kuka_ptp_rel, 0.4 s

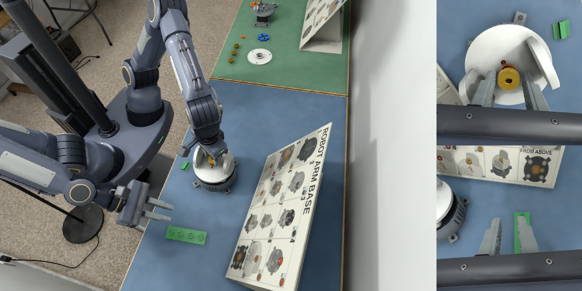R joints -38 -2 -46 134 86 8 59, 445 -219 137, 74 27 -62, 35 -94 0, 22. L joints -23 41 13 83 -26 71 112, 472 -2 114, -1 0 -100, -92 40 1, 37. Torso joints 467. Base. Camera 728 -330 813, -31 45 -84, 89 45 -9

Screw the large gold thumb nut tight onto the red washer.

R: PTP_REL {A1 0.00, A2 0.01, A3 -0.02, A4 0.03, A5 0.39, A6 0.02, A7 -0.41}
L: PTP_REL {A1 -5.86, A2 -0.79, A3 -8.96, A4 0.45, A5 5.37, A6 -2.03, A7 37.61}
L: GRIP(0.0)
